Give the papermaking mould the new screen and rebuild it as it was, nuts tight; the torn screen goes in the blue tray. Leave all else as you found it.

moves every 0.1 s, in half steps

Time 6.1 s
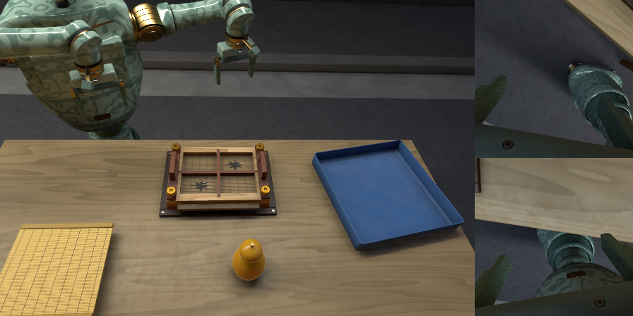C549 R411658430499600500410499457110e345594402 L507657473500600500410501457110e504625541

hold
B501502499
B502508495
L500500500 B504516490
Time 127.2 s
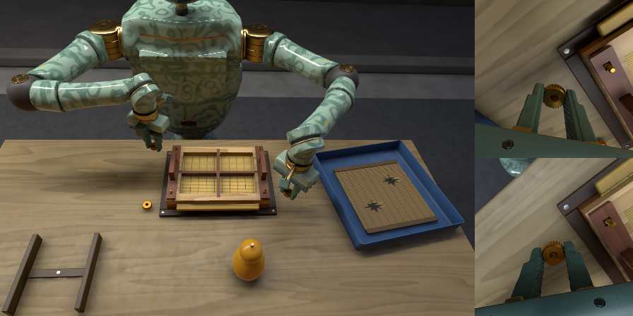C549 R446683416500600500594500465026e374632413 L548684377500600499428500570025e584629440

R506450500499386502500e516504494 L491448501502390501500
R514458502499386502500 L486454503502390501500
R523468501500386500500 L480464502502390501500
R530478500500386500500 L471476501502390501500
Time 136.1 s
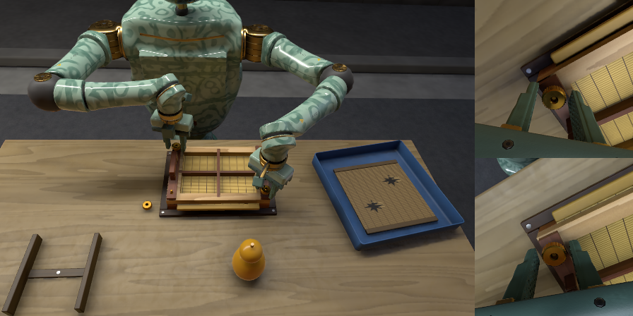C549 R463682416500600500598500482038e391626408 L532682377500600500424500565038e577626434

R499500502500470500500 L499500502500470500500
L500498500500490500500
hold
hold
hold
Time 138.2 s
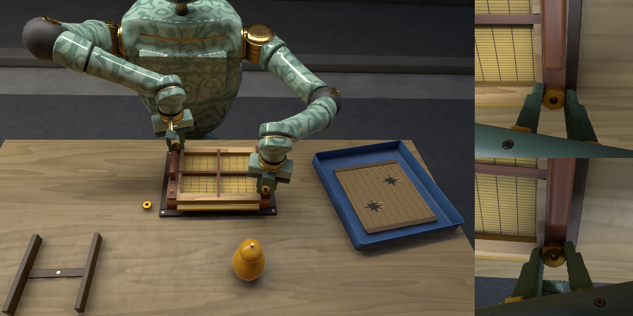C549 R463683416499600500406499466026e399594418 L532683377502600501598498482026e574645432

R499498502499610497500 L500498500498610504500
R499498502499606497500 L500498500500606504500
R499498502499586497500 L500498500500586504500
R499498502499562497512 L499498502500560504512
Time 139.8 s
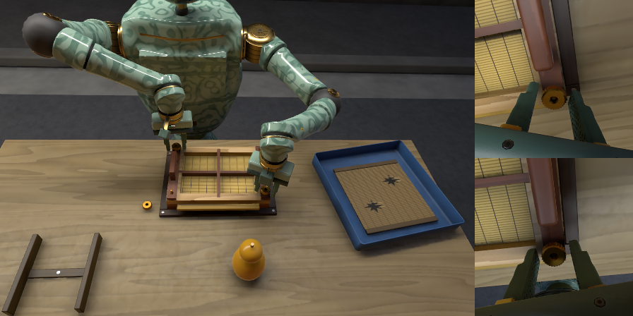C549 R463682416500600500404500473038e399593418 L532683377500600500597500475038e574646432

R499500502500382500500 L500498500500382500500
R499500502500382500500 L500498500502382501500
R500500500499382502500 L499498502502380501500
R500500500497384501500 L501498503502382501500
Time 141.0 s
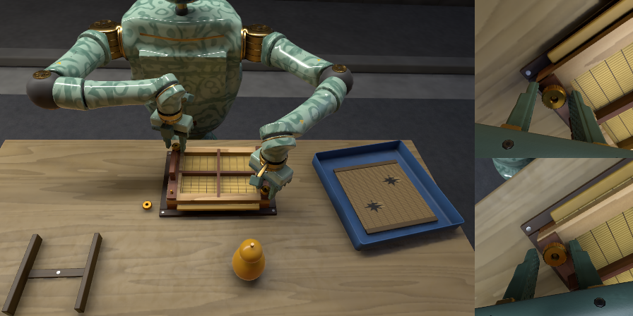C549 R463682416500600500599500483038e390625409 L532683377500600500423500564038e577627433

R500502500499384502500 L499498502500382500500
R499500502500384500500 L500498500500384500500
R499500502500382500500 L500498500502384501500
R499500502499382502500 L497498501502382501500
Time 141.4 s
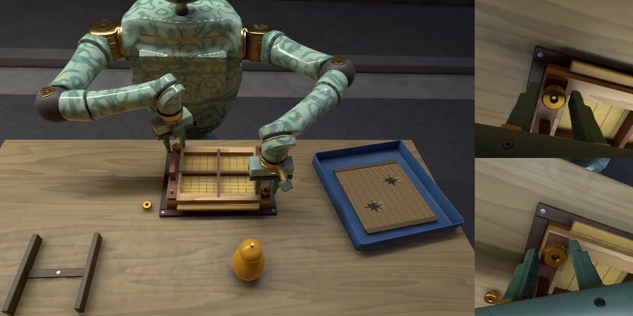C549 R463682416500600500575500566038e391636408 L532683377500600500402500480038e576621434

R501500503499382502500 L499498502500380500500
R502500501500382500500e509552504 L499500502500380500500
R500500500500382500500 L499500502502382501500
R497500501500386500500 L500498500502388501500
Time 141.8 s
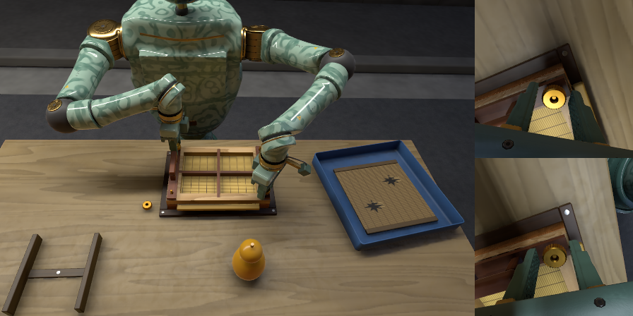C549 R463682416500600500505500600038e393646409 L532683377500600500446500416038e574615434

R499500502500408500500e506520502 L500498500500408500500
R501500503500434500474 L499498502500432500474
R502500501500466500500 L499498502500464500500
R499500502500488500500 L500498500
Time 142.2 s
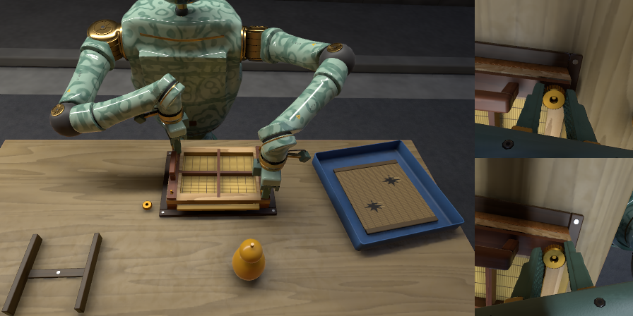C549 R463682416500600500454500589026e394650409 L532683377500600500496500400025e573611434

hold
hold
hold
R499500502500526500500 L500498500500526500500
R499500502500554500500 L500498500498554499500
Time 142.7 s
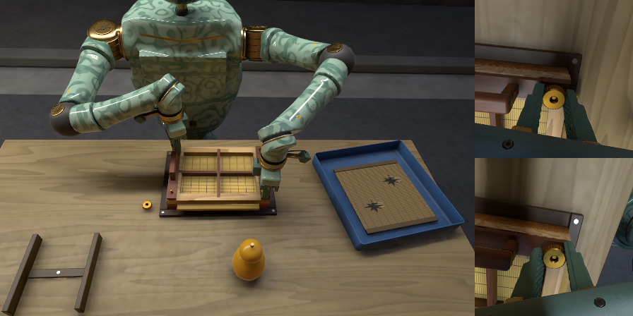C549 R463682416500600500456500590026e394649409 L532683377500600500493500400025e573612434

R499500502500584500500 L500498500498582499500
R500500500500608500500 L500498500498606499500
R500500500500618500500e491456496 L500498500497618501500
R500498500500618500500 L499498502497618501500
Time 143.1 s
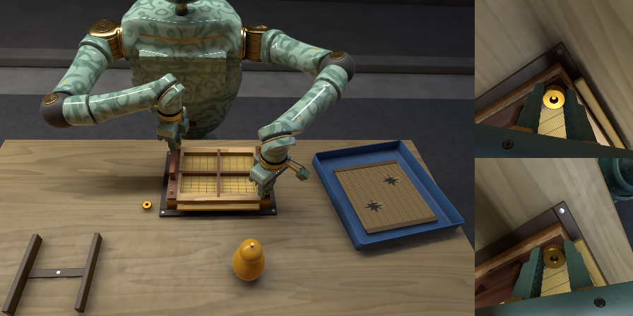C549 R463683416500600500534500594026e392640408 L532683377500600500423501436025e575617434

R500498500500616500500 L499498502497618501500
R500498500500618500500 L497498501499618502500
R500498500499620497500e495458502 L497498501499618502500
R500498500499618497500 L497498501499620502500
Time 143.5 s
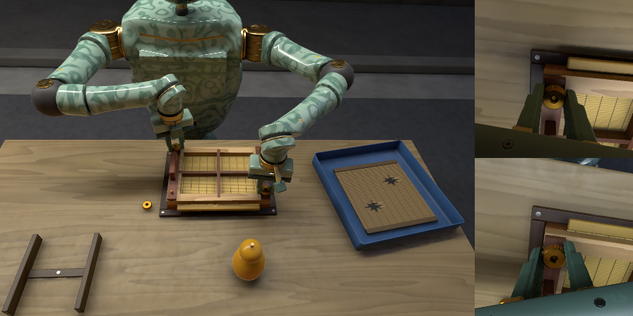C549 R463683416499600500595500532026e391630408 L532683377501600500402501519025e576623433

R500498500501618498500 L499498502499620502500
R499498502499618497500 L499498502499618502500
R501498503499618497500 L499498502499618502500
R501498503499618497500 L500498500499618502500
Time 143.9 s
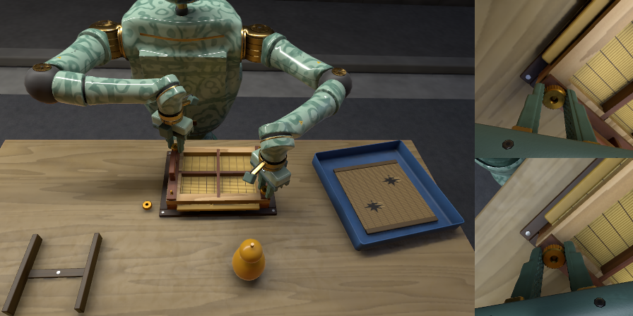C549 R463683416499600500584501445026e391619409 L532683377501600500455500589025e577630433

R499498502499618497500 L500498500499618502500
R499498502499618497500 L500498500499618502500
R499498502499616497500 L502498501499618502500
R498498504499618497500 L502498501499618502500
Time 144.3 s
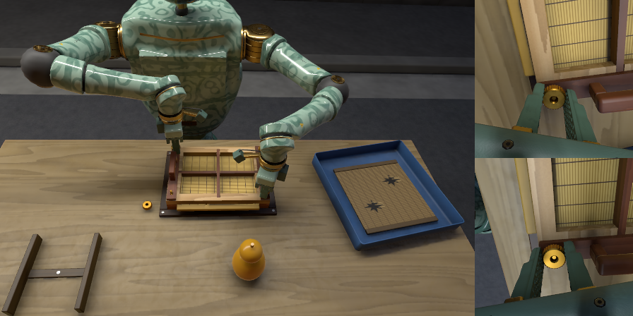C549 R463683416499600501510501400026e393608412 L532683377501600500541499591025e576636433

R498498504499618497500 L502498501499618502500
R498498504499616497500 L502498501499618502500
R498498504500616500500 L502498501499618502500
R500498506500618500500 L502498501499618502500
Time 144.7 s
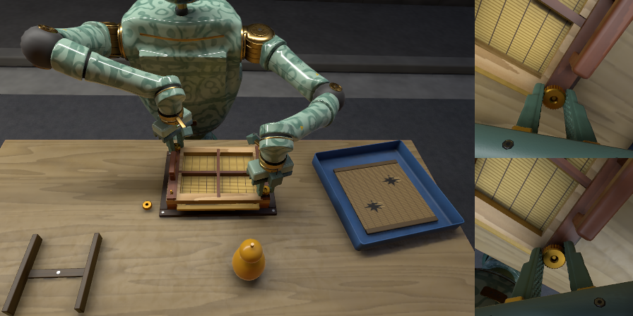C549 R463683416500600500428500430026e397598416 L532683377501600501597499524025e575642432

R498498506501618498500 L502498501498618504500
R498498506501618498500 L500498500498618504500
R500498506501618498500 L502498501498618504500
R500498506501614498500 L502498501499614502500
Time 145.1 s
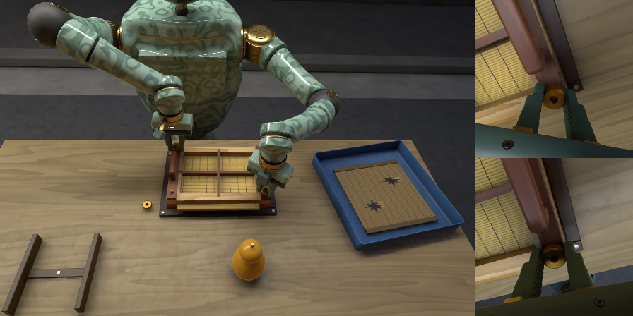C549 R463683416499600500401499513026e403587422 L532683377501600500580499440025e573648432

R500498506501594498500 L502498501499594502500
R500498506501566498512 L502498501499568502513
R502498505499536497500 L502498501499536502500
L501498503499512502500
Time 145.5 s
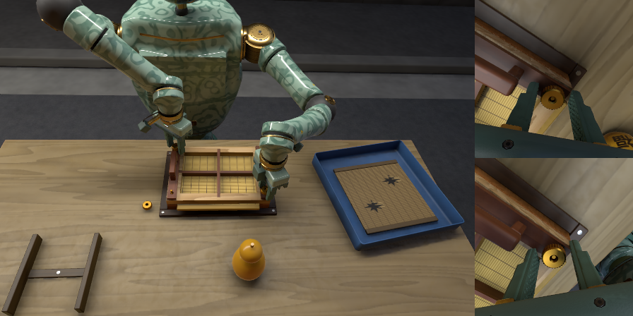C549 R463683416499600500420500560038e408581427 L532683377501600500540499408038e572652432

R500498504
L497500501
hold
hold
hold
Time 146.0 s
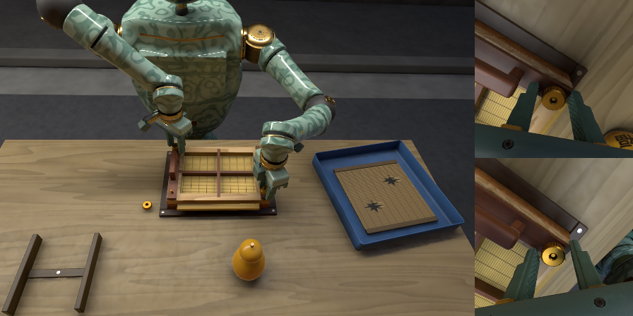C549 R463683416500600499421501561038e408581427 L532683377500600500538500407038e572652432

R500500500500478500500 L500498500500478500500
R500500500500452500500 L498498499501452498500
R498500499500424500500 L500500500503422499500
R499500502499402502500 L499500502502400501500e510478502
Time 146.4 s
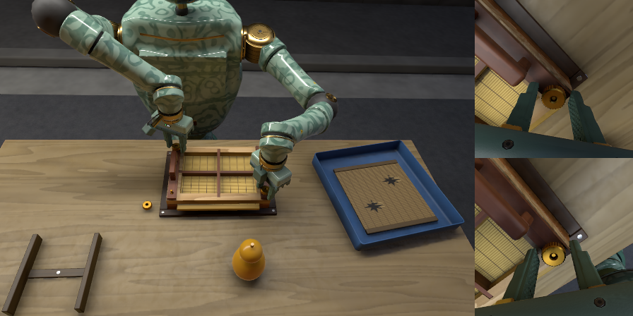C549 R463683416500600500408501540038e404585423 L532683377501600500559500420038e573649432

R499498502499392502500 L499498502500392500500
R500498500499388502500 L499498502500390500500
R498500499500388500500 L500498500500388500500
R499500502500390500500 L500498500502388501500
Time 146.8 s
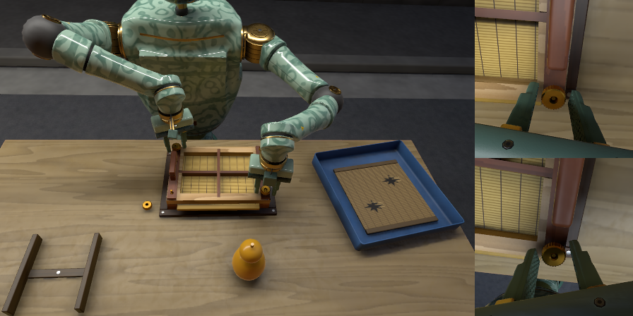C549 R463683416500600500413500450038e397596417 L532683377500600500600500500038e575643433

R500500500498390499500 L499498502502390501500
R500500500497390501500 L499498502501390498500
R499500502499390502500 L500498500501390498500
R499500502499388502500 L500498500500388500500
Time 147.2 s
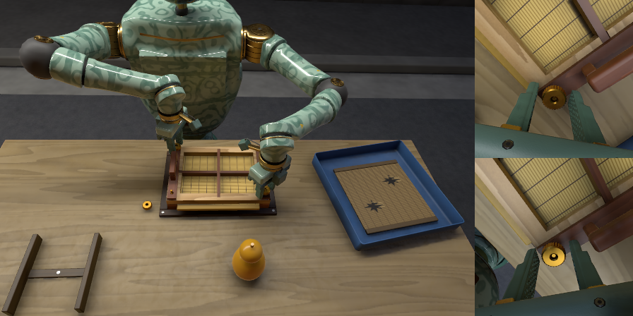C549 R463683416500600500469500405038e393606413 L532683377501600500574499567038e576636433

R500500500500390500500 L499500502502388501500
R500500500500390500500 L499498502502390501500
R499500502498390499500 L500498500500390500500
R499500502497390501500 L500498500500388500500
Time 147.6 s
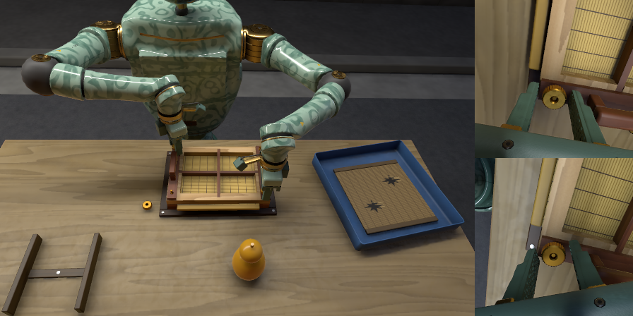C549 R463683416500600500560500420038e391616410 L532683377500600500489500599038e577631433

R499500502499388502500 L499498502502388501500
R502500501499388502500 L499498502502388501500
R500500500500390500500 L499500502500388500500
R499500502500390500500 L499498502500390500500
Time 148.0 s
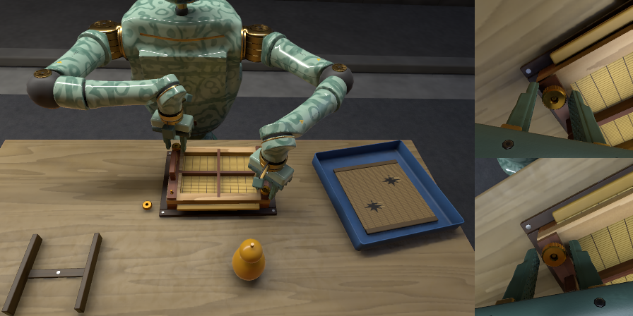C549 R463683416500600500598500481038e391625408 L532683377500600500424500565038e577625434

R499500502500388500500 L499498502502390501500
R499500502500394500500e501548498 L498498499502394501500
R500500500498416499500 L500500500500414500500
R500500500498440499474 L500498500500438500474
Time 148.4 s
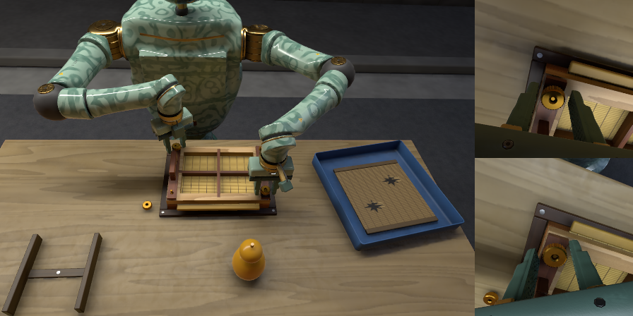C549 R463683416500600500582500558038e391635408 L532683377500600500400500491038e576620434

R499500502499468502500 L501498503500468500500
R499500502499490502500
L499500502
L499500502500500500500
hold
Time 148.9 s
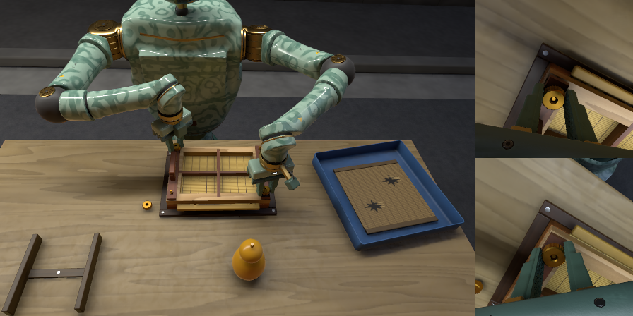C549 R463683416500600500568500573026e391636408 L532683377500600500405500470026e576619434

hold
R500500500499522502500 L499500502500522500500
R499500502500546500500 L499500502500548500500
R499500502500574500500 L499500502500576500500
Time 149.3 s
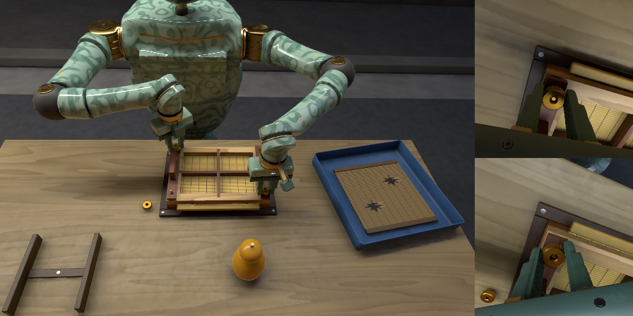C549 R463683416500600500584500555026e391634408 L532683377500600500400500494026e576621434

R499500502500598500500 L499500502500598500500
R499500502500608500500e499462502 L499500502500608500500
R499500502500608500500 L500500500500610500500
R499498502500608500500 L500500500498610499500
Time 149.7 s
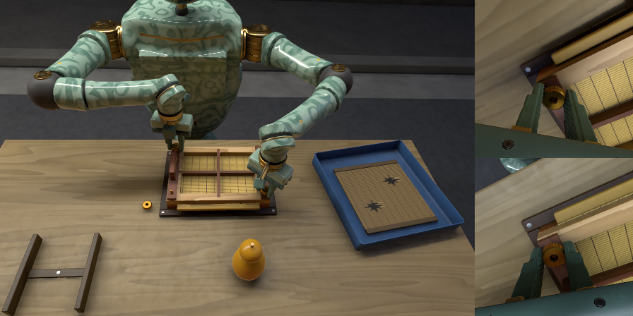C549 R463683416500600500597500477026e391625409 L531683377500600501427500569026e576626433

R499498502501610498500 L502500501497610501500
R499498502501610498500 L502500501497610501500
R499498502501604498500 L502500501497604501500
R501498503501584498500 L503500499497584501500
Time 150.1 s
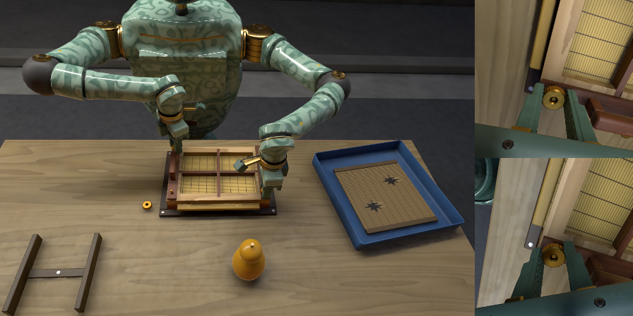C549 R463683416499600500552500414026e392615410 L531683377501600501498499600026e576631433

R501498503501560498500 L501500498497560501500
R499498502501532498500 L501500498497532501500
R499498502501510498500
hold
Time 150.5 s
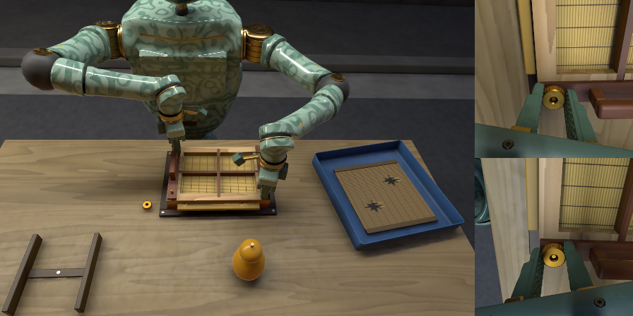C549 R463683416499600500532500405026e393611411 L532683377501600501519499598026e576633433

hold
R499498502501514498500 L501500498499514502500
R499498502501534498500 L501500498499534502500
R499498502501558498500 L503500499497558501500
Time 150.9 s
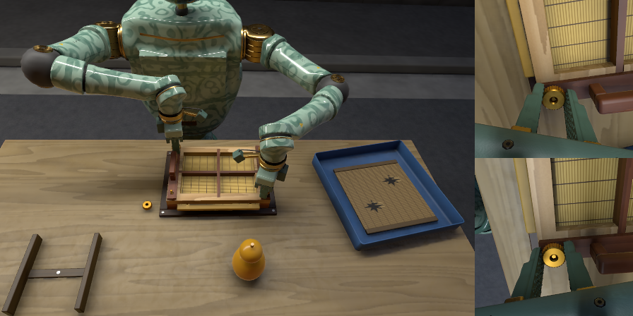C549 R463683416499600500514500401026e393610411 L531683377501600501537499593026e576634433

R499498502501578498500 L503500499497580501500
R499498502499588497500 L503500499497590501500
R499498502499586497500 L503500499498586504500
R499498502499568497500 L501498498498568504500
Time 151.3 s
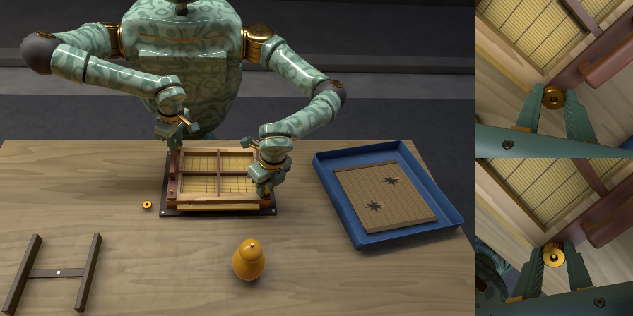C549 R463683416499600500453500412026e395602414 L532683377501600501585498552026e576638432

R499498502499546497500 L501498498498546504500
R499498502499524497500 L501498498498522504500
L500498500498506504500
hold
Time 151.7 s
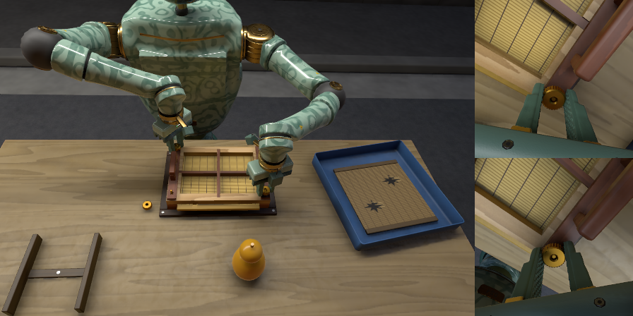C549 R463683416500600500439500421026e396600415 L532683377501600501592498539026e575640432

hold
R499498502501514498500 L501498498498514504500
R499498502501534498500 L501498498498534504500
R499498502501558498500 L501498498498558504500
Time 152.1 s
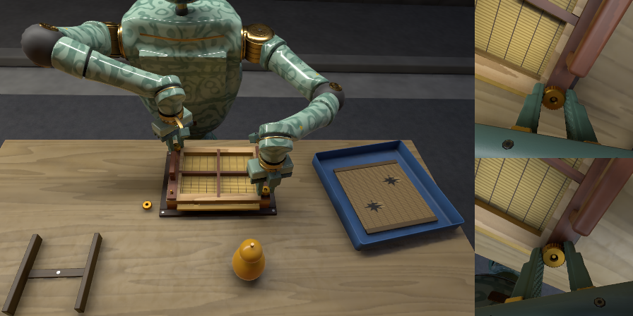C549 R463683416499600500426500433026e397598415 L532683377502600501598498521026e575641432

R501498503501578498500 L500498500498580504500
R501496503501588498500 L500498500498590504500
R500496504501588498500 L500498500498588504500
R499496502501568498500 L500498500498568504500
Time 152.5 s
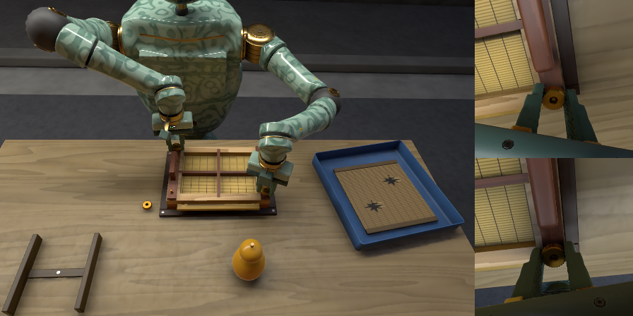C549 R463683416499600500400499490026e401591419 L532683377502600500591498459026e574645432

R499496502499546497500 L500498500498546504500
R499496502499524497500 L500498500500524504500
hold
hold
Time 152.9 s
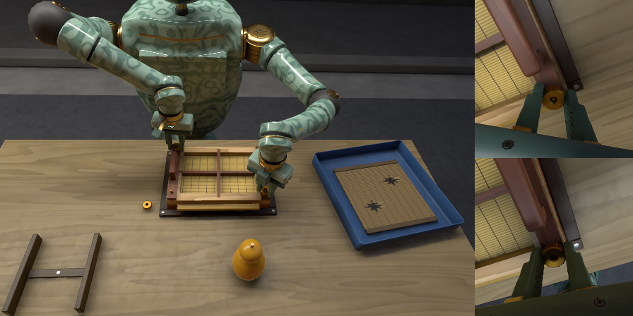C549 R463683416499600500400499506026e403588421 L532683377502600500583498445026e574646432

R499498502499498497512 L500498500500498504512
hold
hold
hold
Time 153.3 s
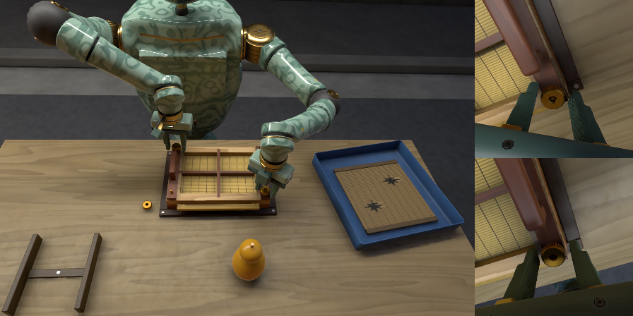C549 R463683416500600500400500506038e402588421 L532683377500600500584500445038e574647432

L497500501500500500500
hold
R501498503500496500500 L499498502500496500500
R501498503500474500500 L500498500500474500500
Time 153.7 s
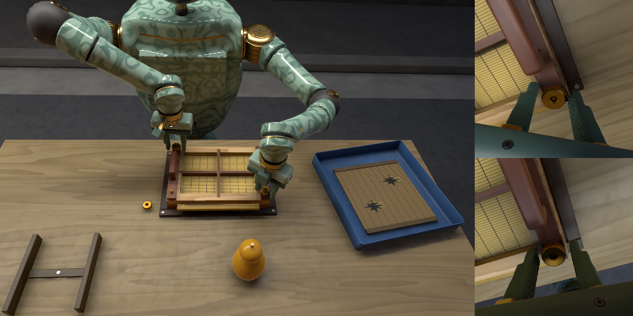C549 R463683416500600500400500502038e402588421 L532683377500600500586500448038e574647432

R500500500500450500500 L500498500500450500500
R498500499500422500500 L500500500500422500500
R498500499500402500500 L499500502500402500500e507482503
R499500502499394502500 L499498502502394501500
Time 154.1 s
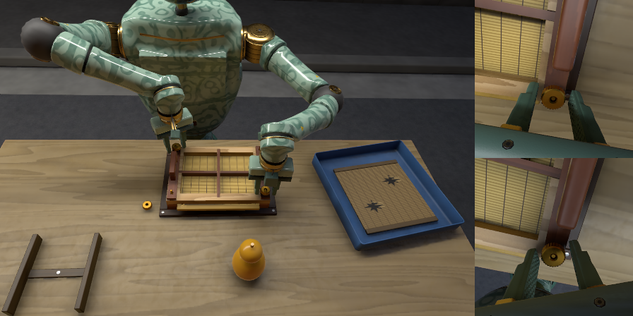C549 R463683416500600500418500442038e397596417 L532683377500600500600500509038e575643433

R499500502497394501500 L499498502502392501500
R500498500498394499500 L499498502500392500500
R500500500500392500500 L500498500501392498500
R500500500499392502500 L500498500502392501500
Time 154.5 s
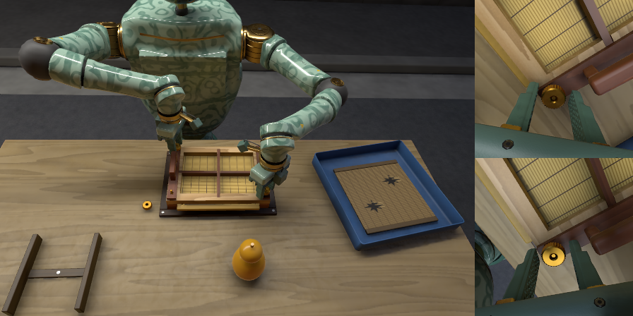C549 R463683416500600500486501401038e393606413 L532683377500600500561500579038e576637433

R499500502499392502500 L499498502502392501500
R499500502499392502500 L499498502500392500500
R500500500498392499500 L499498502500392500500
R500500500498392499500 L500500500502392501500
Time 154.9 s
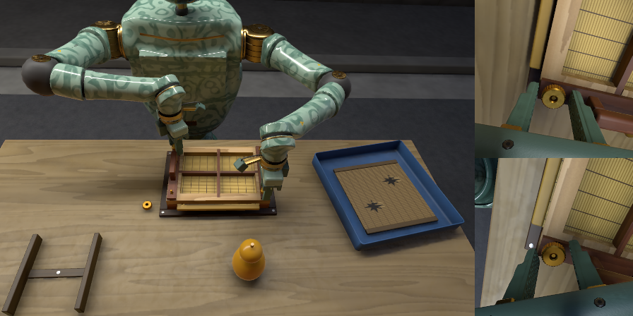C549 R463683416500600500564500423038e391615410 L532683377500600500484500599038e577631433

R499500502499396502500 L500500500502396501500
R499500502499418502500 L499498502500416500500
R502498501500444500500 L499498502500442500500
R500498500500470500500 L500498500500470500500
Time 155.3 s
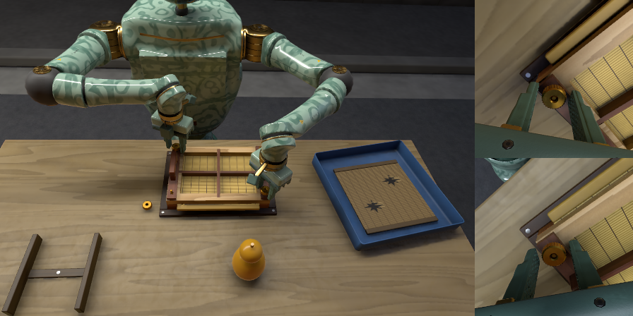C549 R463683416500600500594500465038e391622409 L532683377500600500436500577038e577627433

R499500502
hold
R499500502500500500474 L499498502500502500474
hold
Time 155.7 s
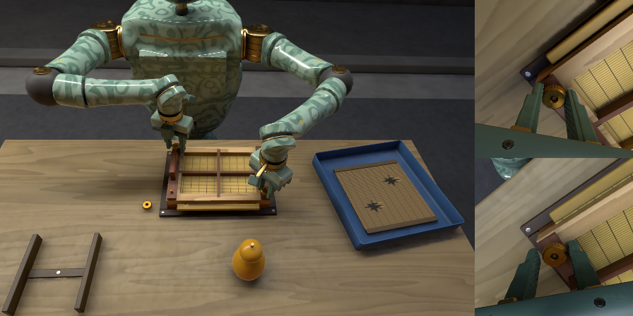C549 R463683416500600500595500470025e391622409 L532683377500600500433500574026e577627433

L499498502500500500500
hold
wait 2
R500498500500516500500 L500498500500516500500
R500498500500536500500 L500498500500536500500
